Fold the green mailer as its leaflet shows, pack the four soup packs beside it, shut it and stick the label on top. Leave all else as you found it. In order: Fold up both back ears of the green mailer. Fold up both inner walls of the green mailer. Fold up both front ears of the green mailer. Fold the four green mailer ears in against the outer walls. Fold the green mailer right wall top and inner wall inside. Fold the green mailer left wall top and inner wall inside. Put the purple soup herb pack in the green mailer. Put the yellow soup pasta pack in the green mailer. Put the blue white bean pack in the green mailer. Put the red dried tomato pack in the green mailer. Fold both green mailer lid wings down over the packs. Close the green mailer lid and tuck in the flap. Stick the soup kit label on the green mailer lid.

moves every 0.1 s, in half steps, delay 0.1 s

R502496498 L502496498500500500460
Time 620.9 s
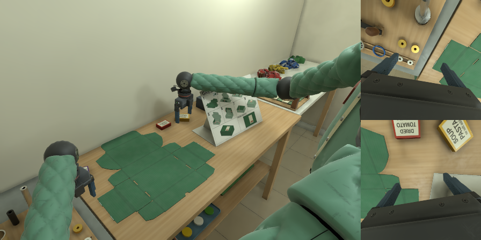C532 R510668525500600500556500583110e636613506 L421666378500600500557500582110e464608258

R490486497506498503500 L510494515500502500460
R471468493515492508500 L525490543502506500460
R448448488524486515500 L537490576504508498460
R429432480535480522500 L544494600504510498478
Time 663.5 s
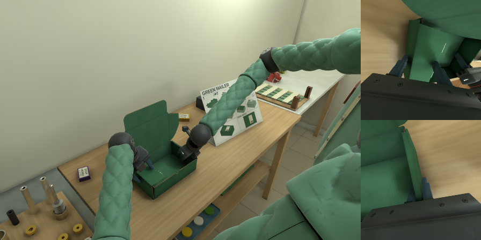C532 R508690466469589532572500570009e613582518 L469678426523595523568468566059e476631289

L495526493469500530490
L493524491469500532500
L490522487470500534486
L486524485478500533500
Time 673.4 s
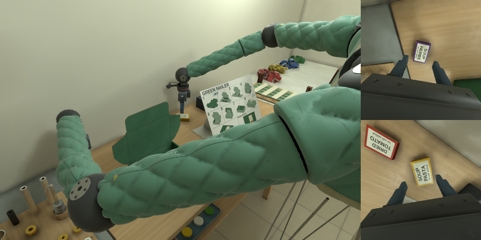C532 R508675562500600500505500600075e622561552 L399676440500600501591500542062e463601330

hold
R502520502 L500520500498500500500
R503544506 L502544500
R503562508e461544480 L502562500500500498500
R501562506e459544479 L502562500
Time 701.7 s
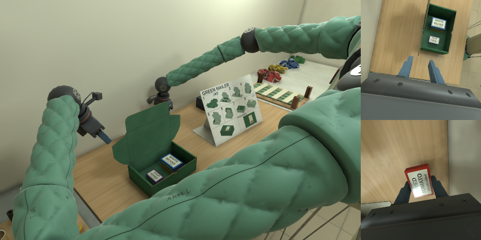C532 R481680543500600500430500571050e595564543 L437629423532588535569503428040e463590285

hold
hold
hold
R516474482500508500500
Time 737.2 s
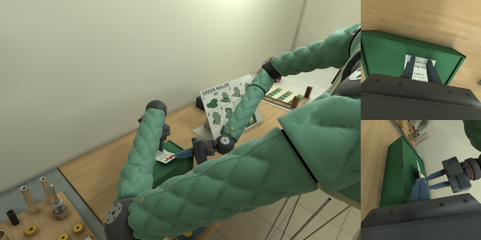C532 R500668447403518486479405522014e625600539 L480674458499600500572500569030e478622332

R504498496
R509498491e494496501
R522496485
R542492483
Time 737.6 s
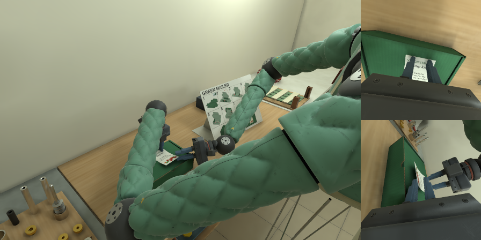C532 R501669446403518485479405522016e625600539 L480674459499600500572500569030e478622332

R563488487e535496510 L502508496
R584472508e561476523 L503498494
R594454533500500500540e588454532 L505490491
R600446547500500500540e609442536 L516488482
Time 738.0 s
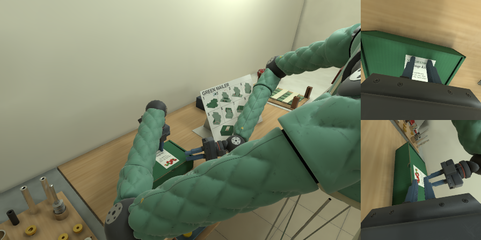C532 R513666445403518486479405522016e634598542 L480674459499600500572500569030e477622332

R596446547500500500540e608438530 L523494475
R577456537500500502540e587450520 L520508478
R556466528500500502540 L509516487
R525484511500498500540 L502512496
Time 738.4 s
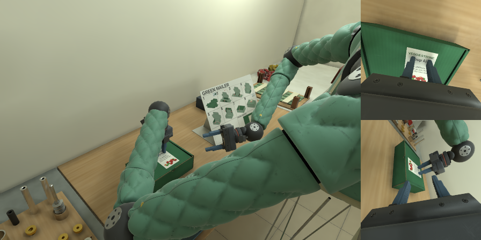C532 R534655456403518486479405523075e659584549 L483674455499600500572500569030e478623328

R507494505500498500524 L500508496
R498500500500500500500 L502498496
L503488492
R500496496 L516488482e496496496
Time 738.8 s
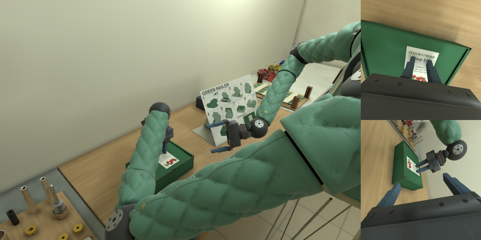C532 R536654458403518485479405523110e661583549 L483674455499600500572500569030e478623328

L525494473
L521506475
L511516487
L504512496
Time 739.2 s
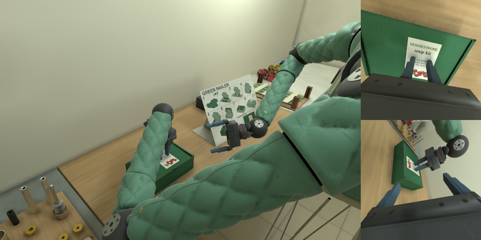C532 R536653457403518485479405523110e661583549 L487674451499600500572500569030e478623324

L502508498
L502498496
L505486493
L516486482
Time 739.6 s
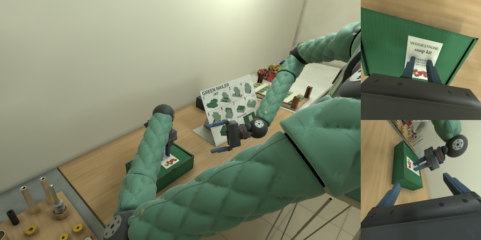C532 R536654458403518485479405523110e661583549 L487674450499600500572500569030e478624324

L525494473
L520510478
L509516489
L502514496
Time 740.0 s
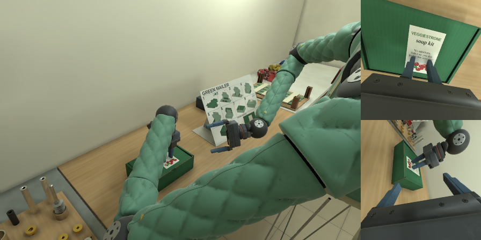C532 R536653457403518485479405523110e661583549 L491674447500600500572500569030e479624321

L502508496
L502496496
L505486491
L514486482
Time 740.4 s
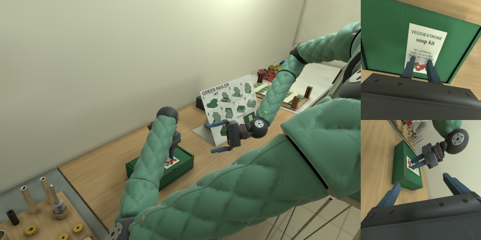C532 R536654458403518485479405523110e661583549 L492674446499600500572500569030e479625320

L523494473
L520510478
L511518489
L504514496
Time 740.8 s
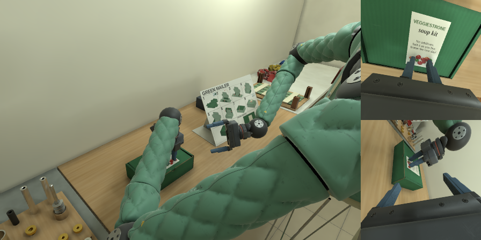C532 R536653457403518485479405523110e661583549 L495674442499600500572500569030e480626317

L502506498
L502484498e493492509
L500456496500500498540e485482510
L486424487500500498540
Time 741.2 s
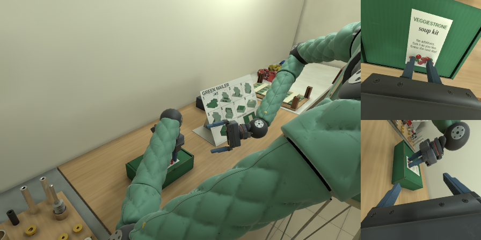C532 R536654458403518485479405523110e661583549 L495674442499600500572500569030e480625317

L473410477500500500540
L460410468500500500540
L449418462500500500540
L443420458500500500537
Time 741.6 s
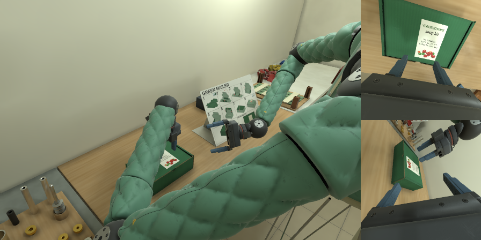C532 R536653457403518485479405523110e661583549 L489655438500600500572500569084e473616312

L445424460
L454438467
L467454476
L484476488
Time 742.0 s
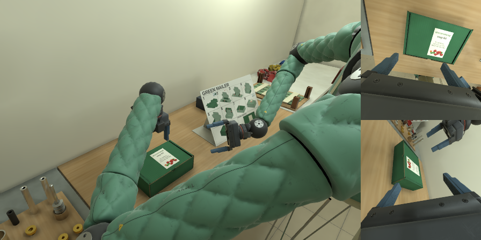C532 R536654457403518485479405523110e661583549 L479642431500600501572500569110e469610307

L495490495
hold
hold
hold
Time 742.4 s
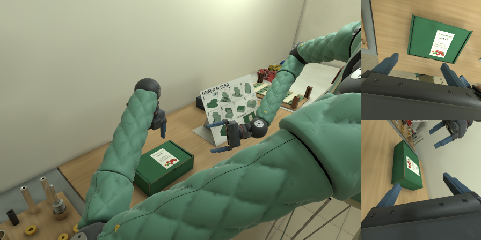C532 R536654458403518485479405523110e661583549 L476639430500600500572500569110e468608306

hold
hold
hold
hold
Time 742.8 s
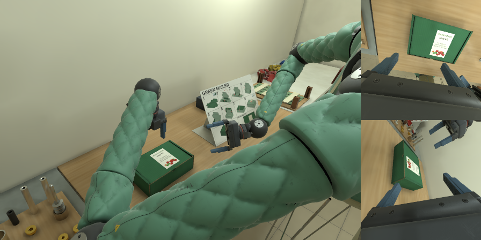C532 R536654457403518485479405523110e661583549 L476639429500600500572500569110e468608306

hold
hold
hold
hold
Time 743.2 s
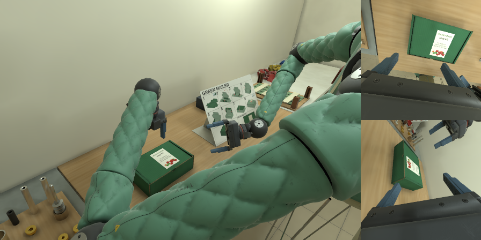C532 R536654457403518485479405523110e661583549 L476639429500600500572500569110e468608306

done
